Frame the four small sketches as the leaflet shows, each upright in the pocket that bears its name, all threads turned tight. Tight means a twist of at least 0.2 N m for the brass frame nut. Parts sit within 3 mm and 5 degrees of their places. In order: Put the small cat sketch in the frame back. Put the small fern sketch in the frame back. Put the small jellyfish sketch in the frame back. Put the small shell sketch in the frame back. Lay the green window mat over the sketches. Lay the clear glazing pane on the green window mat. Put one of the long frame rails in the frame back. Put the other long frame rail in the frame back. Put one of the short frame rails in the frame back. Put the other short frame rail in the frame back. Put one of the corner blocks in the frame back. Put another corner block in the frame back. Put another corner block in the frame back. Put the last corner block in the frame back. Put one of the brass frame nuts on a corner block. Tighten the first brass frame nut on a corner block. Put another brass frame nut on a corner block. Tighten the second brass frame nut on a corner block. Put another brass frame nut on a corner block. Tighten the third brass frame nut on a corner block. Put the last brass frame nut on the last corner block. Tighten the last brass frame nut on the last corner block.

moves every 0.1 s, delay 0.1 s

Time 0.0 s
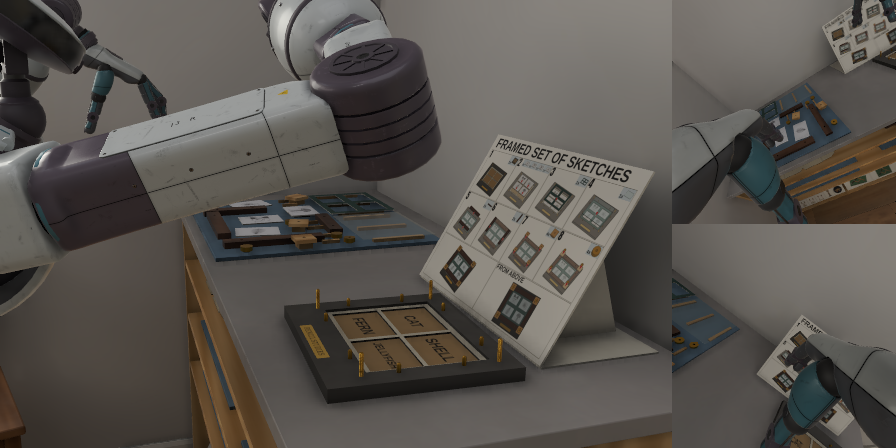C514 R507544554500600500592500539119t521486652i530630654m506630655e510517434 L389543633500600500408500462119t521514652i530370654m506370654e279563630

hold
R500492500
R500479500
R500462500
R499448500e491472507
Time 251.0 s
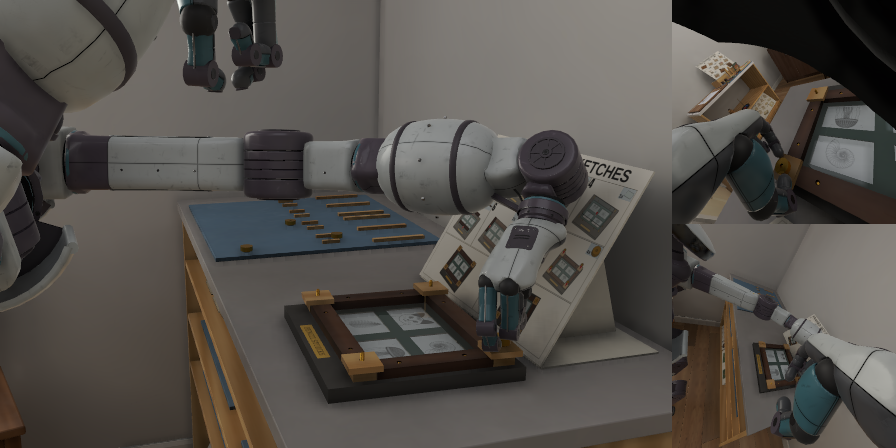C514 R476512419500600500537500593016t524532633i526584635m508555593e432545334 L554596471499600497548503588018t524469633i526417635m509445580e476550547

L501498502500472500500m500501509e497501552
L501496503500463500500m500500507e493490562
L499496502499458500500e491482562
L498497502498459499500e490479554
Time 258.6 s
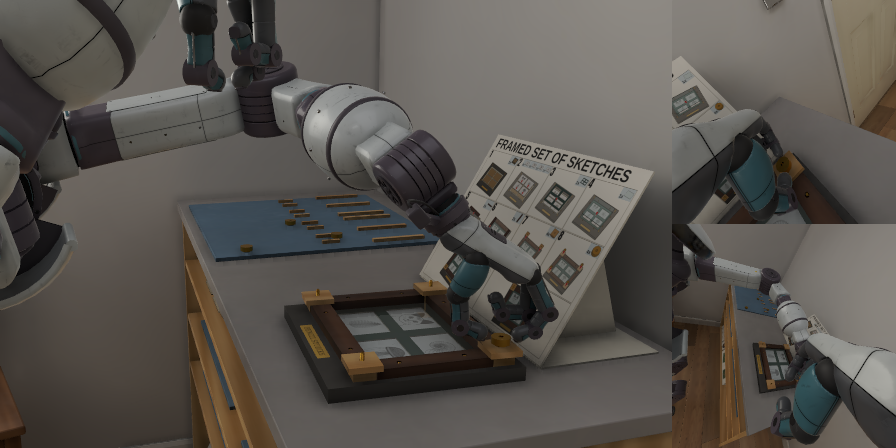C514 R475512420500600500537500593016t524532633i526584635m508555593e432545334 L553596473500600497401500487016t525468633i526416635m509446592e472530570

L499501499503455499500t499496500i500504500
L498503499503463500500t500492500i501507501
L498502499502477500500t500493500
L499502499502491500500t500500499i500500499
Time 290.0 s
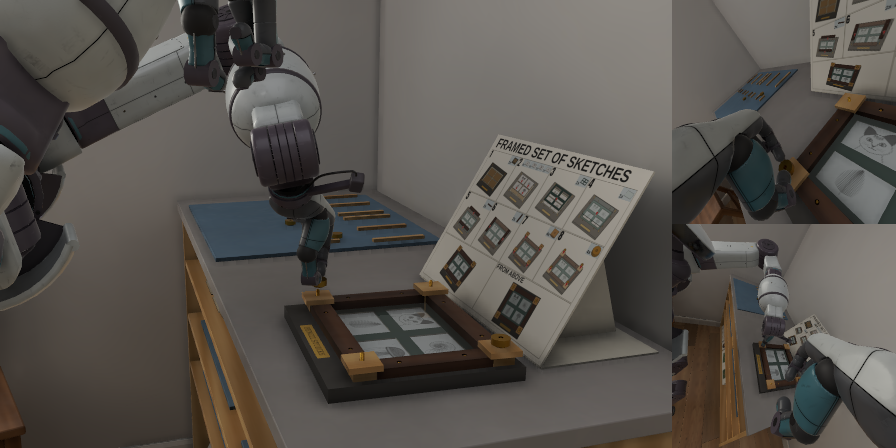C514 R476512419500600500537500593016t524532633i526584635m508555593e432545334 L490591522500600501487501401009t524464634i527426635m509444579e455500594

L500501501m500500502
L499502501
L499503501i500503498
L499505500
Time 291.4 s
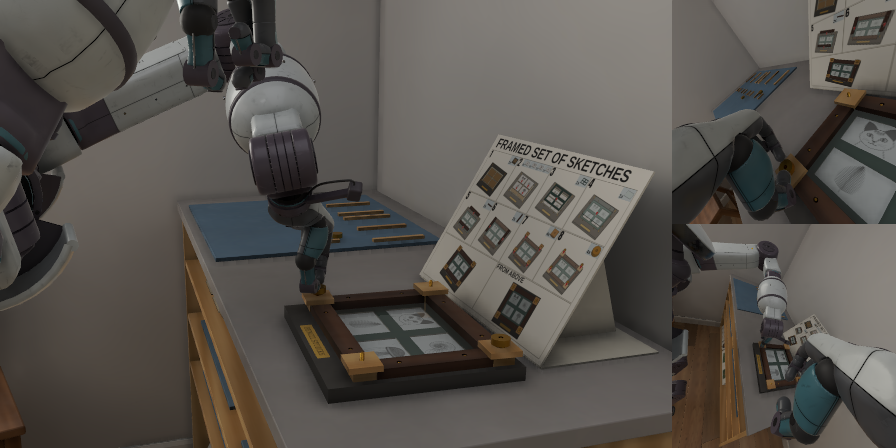C514 R476512419500600500537500593016t524532633i526584635m508555593e432545334 L490595522500600501484501401008t524464633i527426636m509445581e455501595

L501501501499541500500t501491497i502510495m500500498
L502501501499551500500e476497539
L503501501499554500500
L503501500499555500500e466508552
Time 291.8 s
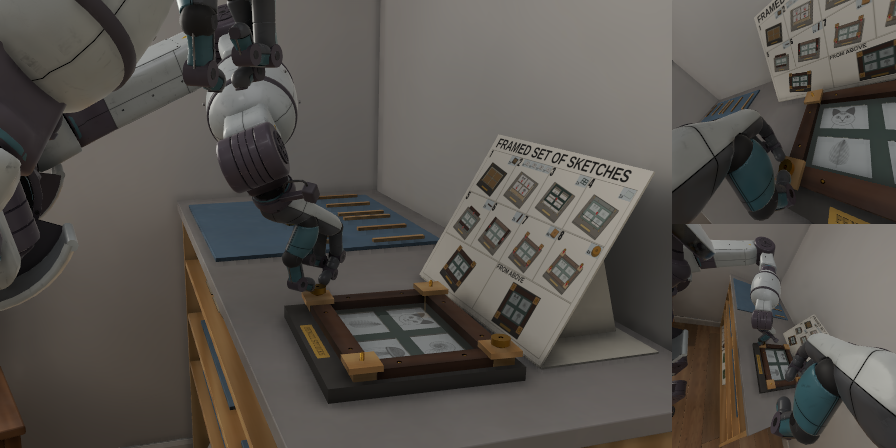C514 R476512419500600500537500593016t524532633i526584635m508555593e432545334 L491595523500600501428501430008t524463634i527426636m509444579e445500610

L503501500499554500500e462511554
L502501499499553499500
L502501499499549499500e465518544
L501501499498544500500
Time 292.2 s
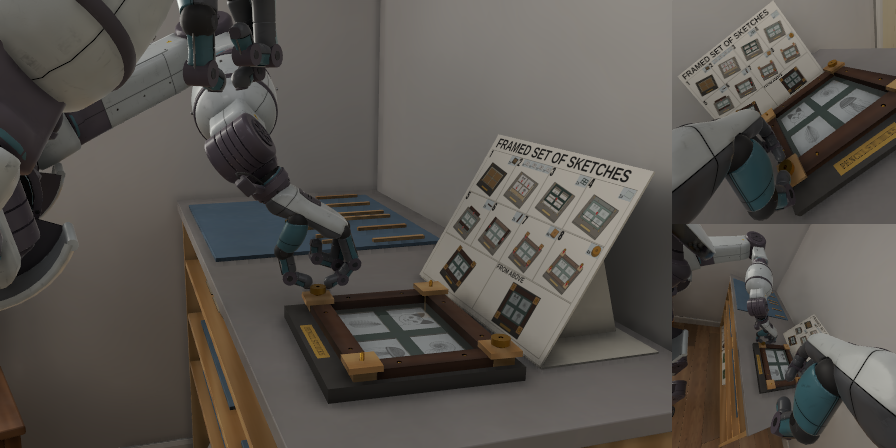C514 R476512419500600500537500593016t524532633i526584635m508555593e432545334 L492595523501600501400501502008t524463634i527426636m509444579e430505630

L501501499498540500500e475506523
L500501499498534500500e481495512
L500501499499529500500
L500501499499528500500
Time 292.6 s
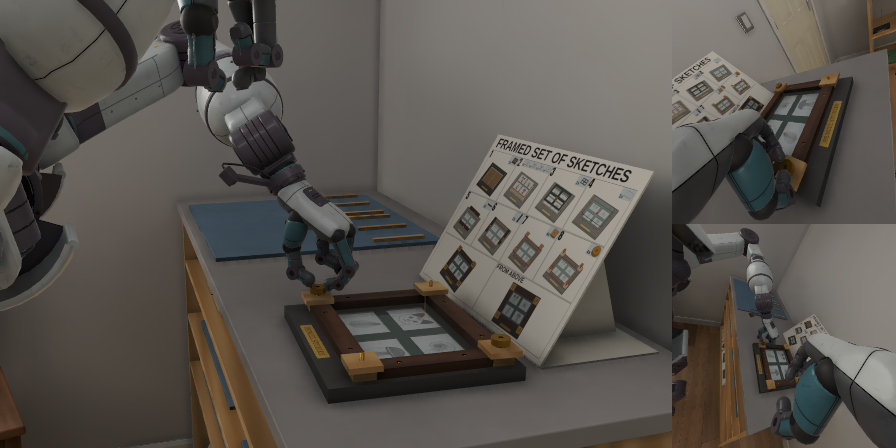C514 R476512419500600500537500593016t524532633i526584635m508555593e432545334 L493594522501600499416501554008t524463634i527426636m509444579e423505636

L500501499499528500500
L500501498498527500500e503531511
L500501498499527501500e507550515
L499501499499527501500
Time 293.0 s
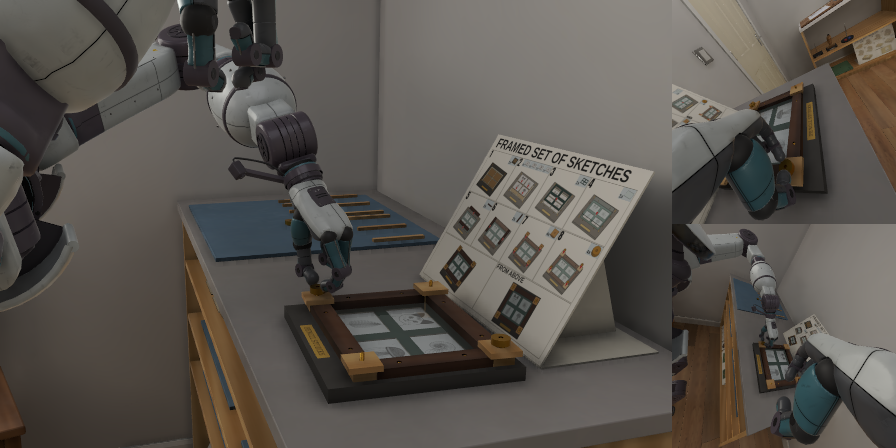C514 R476512419500600500537500593016t524532633i526584635m508555593e432545334 L493594521501600498444502583008t524463634i527426636m509444579e424516640

L499501499499529501500
L499502498500533501500
L499502498500536501500e521534491
L499502498500540501500
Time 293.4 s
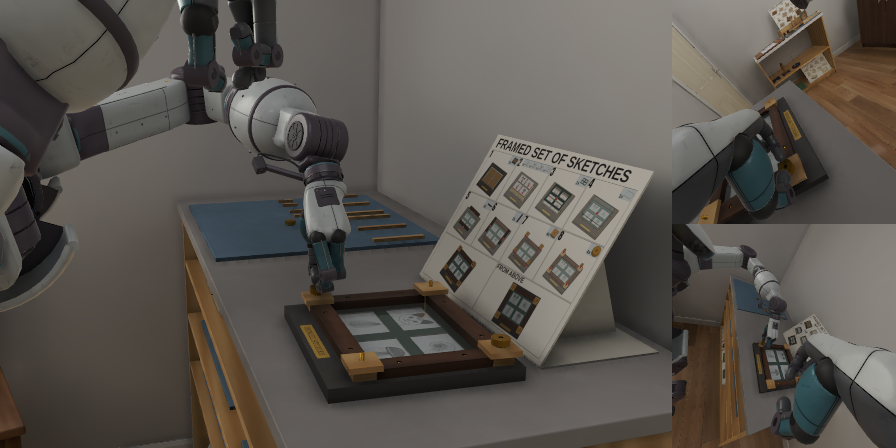C514 R476512419500600500537500593016t524532633i526584635m509555593e432545334 L494594520500600498486502599008t524463634i527426636m509444579e430532639

L498502497500547501500e534527473
L497502498500552501500
L497502498500555501500e540515459
L497502498501555501500e540506454
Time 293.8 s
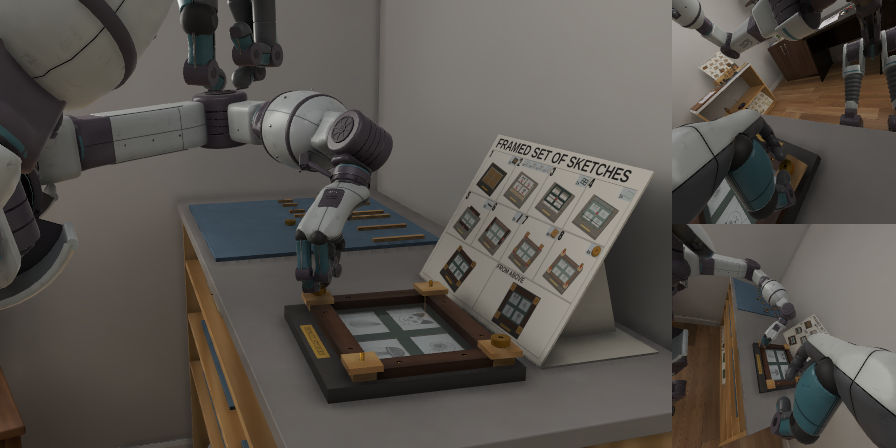C514 R476512419500600500537500593016t524532633i526584635m508555593e432545334 L493594520500600497554503584008t523463634i527426636m509444579e445542626

L497501499502555500500e536493453
L497501500502555500500e531491455
L497501500502555500500e525481458
L497501501502551500500e519459459
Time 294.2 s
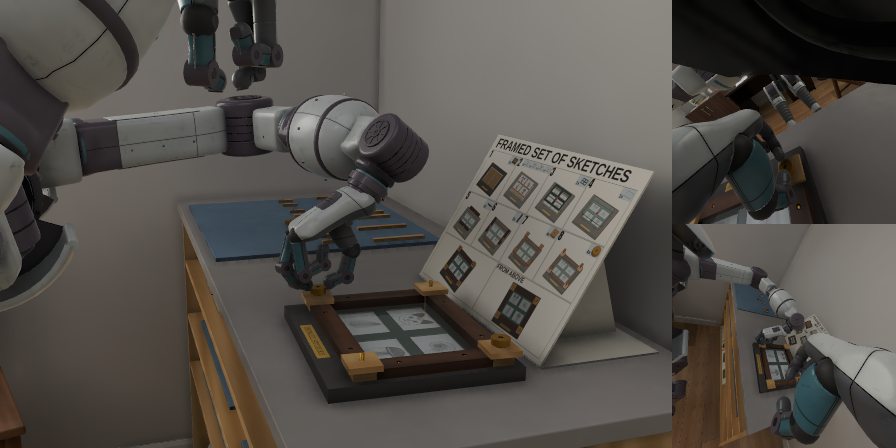C514 R476512419500600500537500593016t524532633i526584635m508555593e432545334 L491594519499600497598502518008t524463634i527426636m509444579e458539608

L498501501502543500500e511444464
L499501501502531500500t501495498i501506497e505453472
L499500501502516500500t500499500i500501500e502473483
L500500501t499500500i500499500
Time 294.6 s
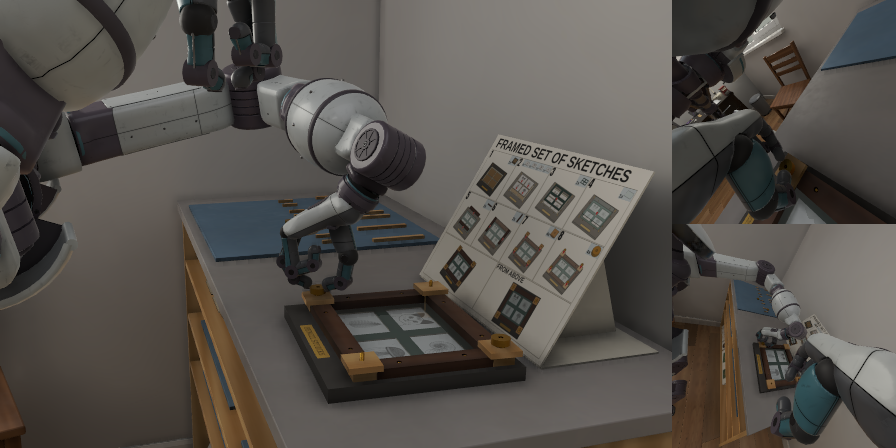C514 R475512419500600500537500593016t524532633i526584635m508555593e432545334 L490595520498600499593501463008t525464634i527426636m509444579e461521598

Lt499501500
Li500498500
Lt500502500i500498500
Lt500504500i499494500m500501505
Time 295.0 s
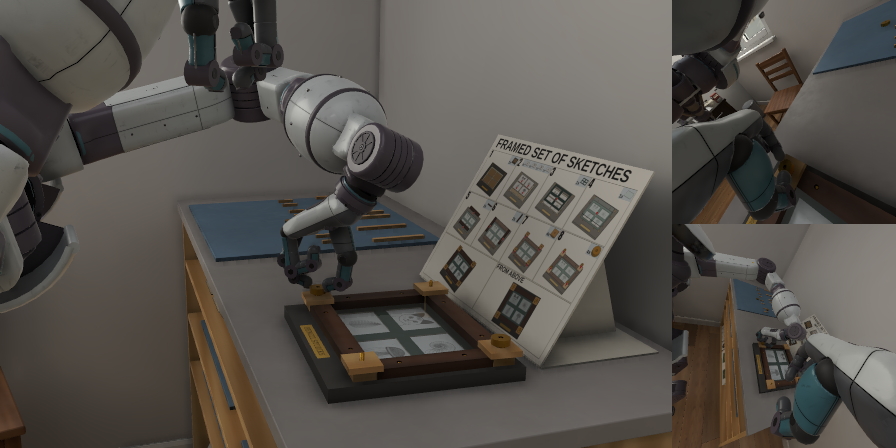C514 R476512420500600500537500593016t524532633i526584635m508555593e433545335 L490595520498600500592502462010t524465634i527425636m509444579e461520597

Lt500506500i499492500m500500507
Lt500503500m500500507
Lm499500508
Lt500498500m499500506
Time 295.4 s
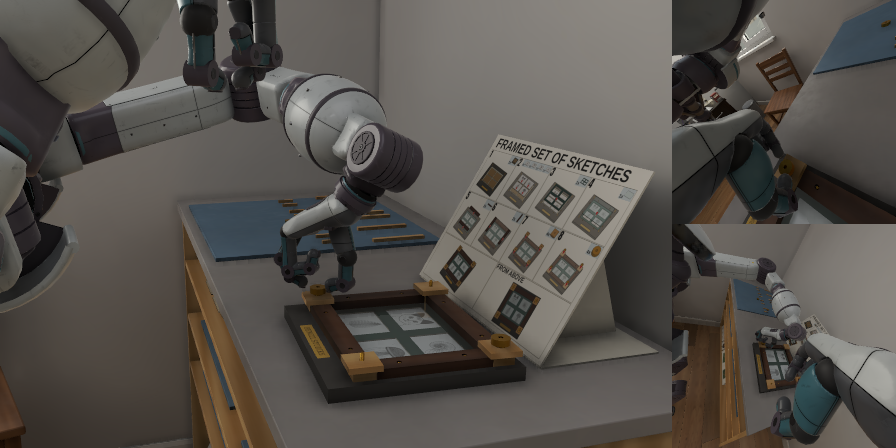C514 R476512419500600500537500593016t524532633i526584635m508555593e433545334 L490595520498600500592502462019t524469634i526417636m509445586e461520597

Lm500501505
L501500500500495500500
L503500500500483500500m500500502e497501507
L504500501500470500500
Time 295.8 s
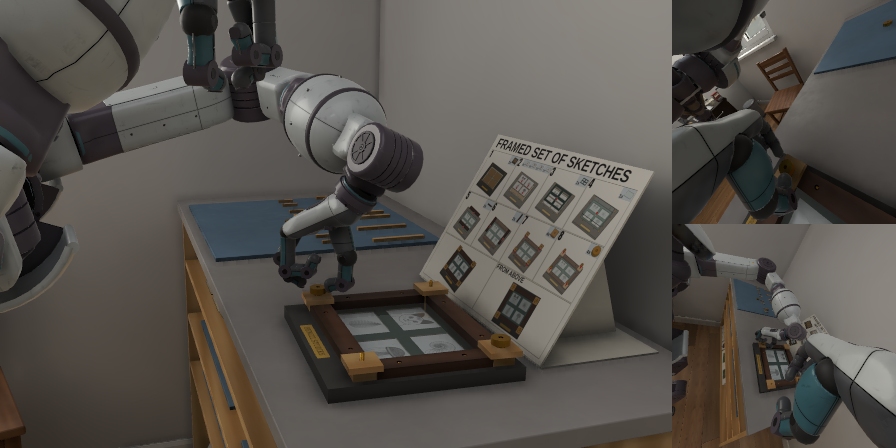C514 R476512419500600500537500593016t524532633i526584635m508555593e433545334 L491595520498600500595502468017t524468634i526416636m509446592e460521598

L503500501499458500500e487503526
L502501501499451500500e481501534
L502500502499448500500e476497538
L501500502499448500500e472495540
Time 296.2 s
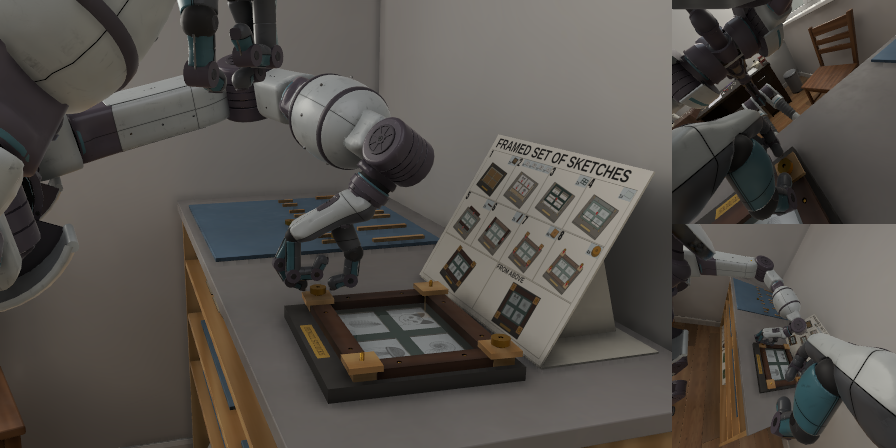C514 R476512419500600500537500593016t524532633i526584635m508555593e432545334 L492595520498600500595501530017t524468634i526416636m508445593e453520610

L501501502498448500500e468493541
L501502502498448499500e463488541
L501501502498447499500e460480537
L500499502498449499500
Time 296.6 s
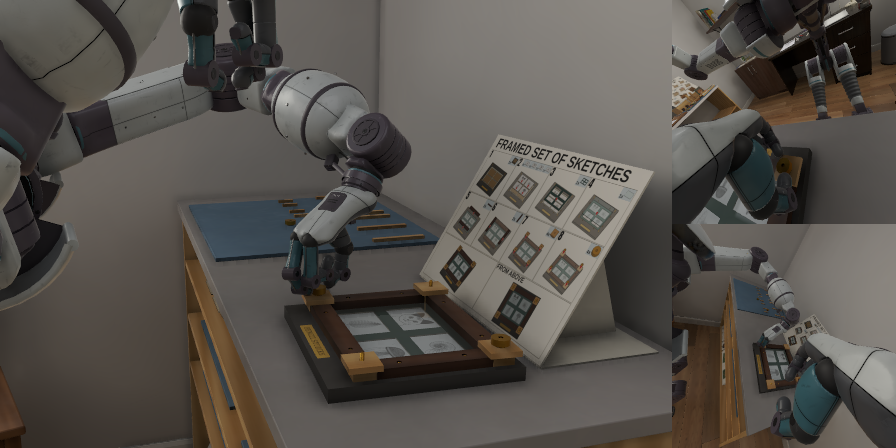C514 R476512419500600500537500593016t524532633i526584635m508555593e432545334 L493596520499600500547501588017t524468634i526416636m508445593e439514625

L500498502498452499500e462463519
L499499502498455499500
L499499502499461499500
L499499501499467498500e479448483
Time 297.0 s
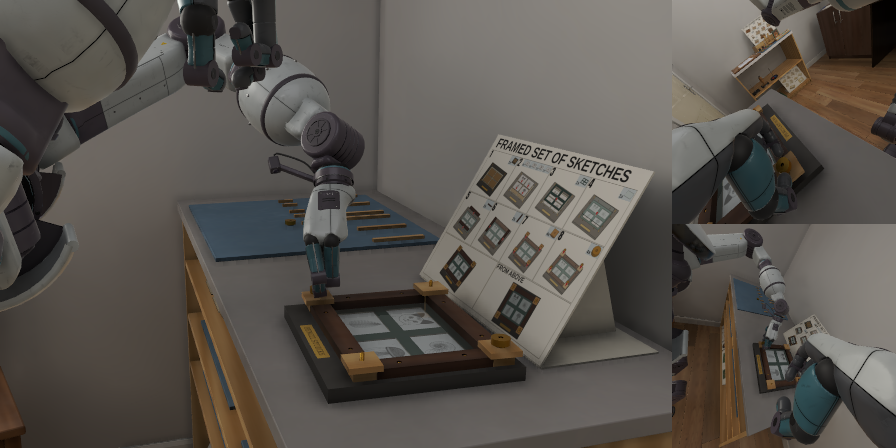C514 R476512419500600500537500593016t524532633i526584635m508555593e432545334 L493596521499600498480501598017t524468634i526416636m508445593e426495628

L500499500499469498500e484444471
L499499501500474499500e488449466
L498499501500481499500e492467475
L499500501500486499500e495486490
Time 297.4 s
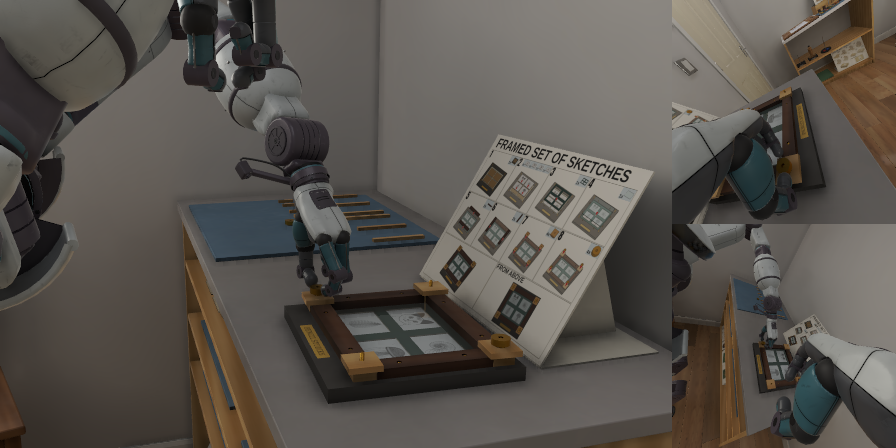C514 R476512419500600500537500593016t524532633i526584635m508555593e432545334 L493595521500600498442501581017t524468634i526416636m508445593e421477617

L500500502500487499500e497495497
L500500501500487500500e498497499
L499500500500488500500e499501501
L499500500500488500500e500509509
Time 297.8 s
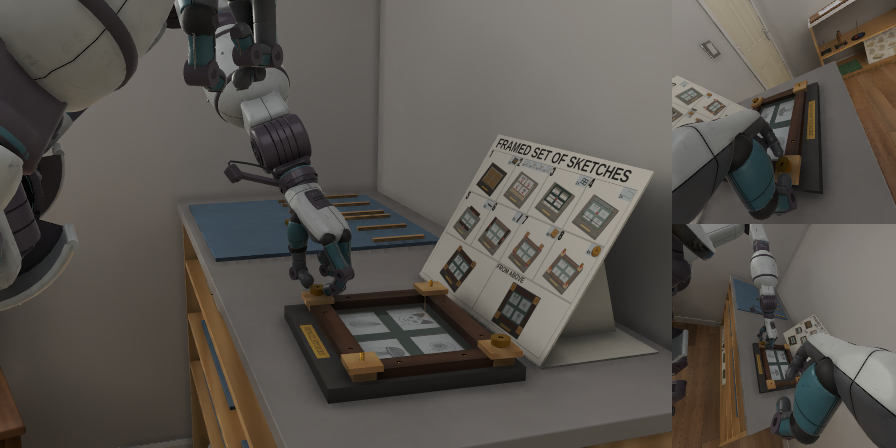C514 R476512420500600500537500593016t524532633i526584635m508555593e432545334 L492596522500600498427502569017t524468634i526416636m508445593e420476617

L500500500500487500500e502518516
L500500501500483499500e505528521
L499501501501475500500e511542526
L499500501501467500500e517540517
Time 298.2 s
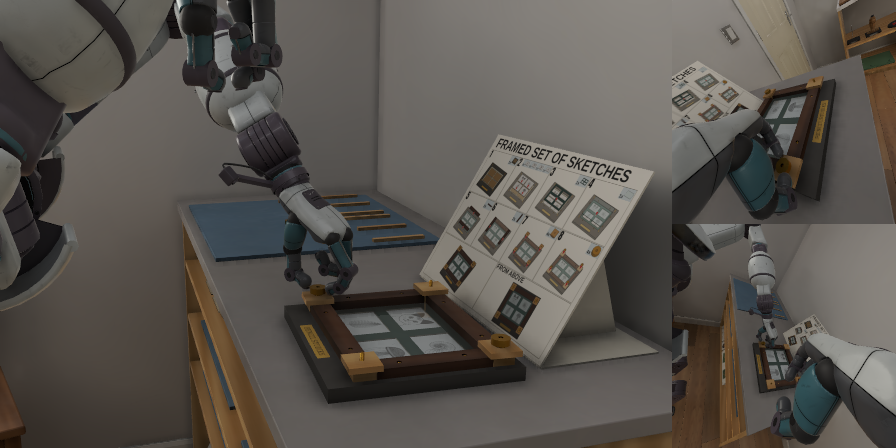C514 R476512419500600500537500593016t524532633i526584635m508555593e432545334 L492596522500600498413501550017t524468634i526416636m508445593e422488625

L499500500500460499500
L499499499501455499500e528496471
L498499498501452500500e532485454
L498500498502451500500
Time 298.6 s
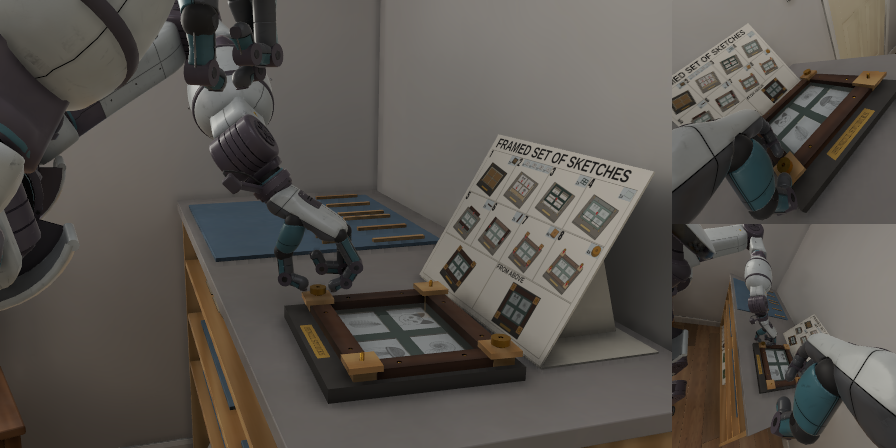C514 R476512420500600500537500593016t524532633i526584635m508555593e432545334 L492596522501600498400501491017t524468634i526416636m508445593e433490618

L498501498502451500500e540507456
L498501498502451501500e543529466
L498502499502450501500
L498504498502449502500
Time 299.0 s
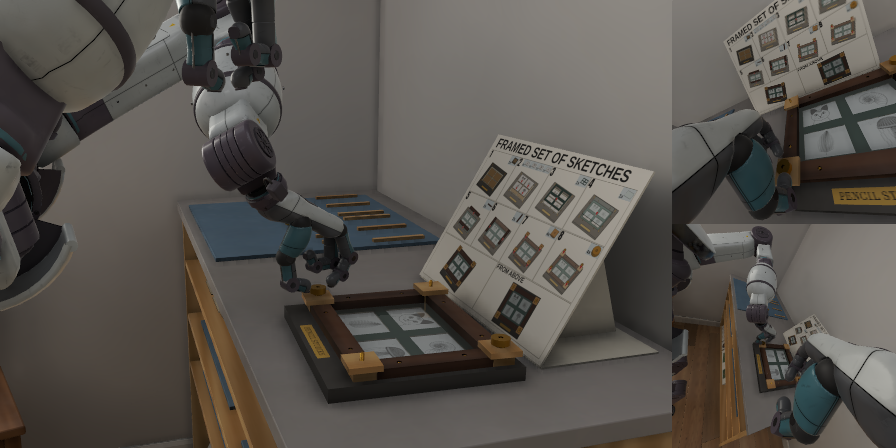C514 R476512419500600500537500593016t524532633i526584635m508555593e432545334 L491595522502600498432500426017t524468634i526416636m508445593e449498603

L497503497502451502500t500498500i500503500e522500459
L497503497502459502500t500494500i500506500
L498503498502469502500t500491500e511501477
L499504499501483502500t500491500i501506500
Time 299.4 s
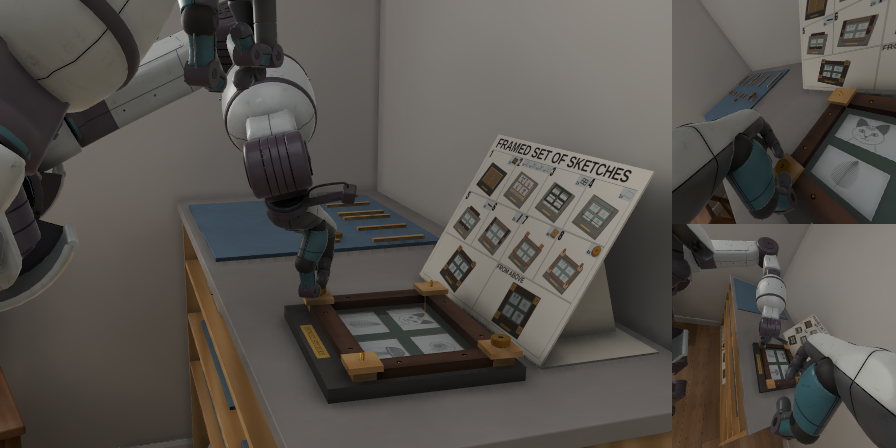C514 R476512419500600500537500593016t524532633i526584635m508555593e432545334 L491596521501600500492501400011t524464634i526420636m508445593e456499590

L500503500t500503499i500502499
Lt502500498i501505497m500500498
Lt502496497i501507496m500501496
Lt501493497i501507497
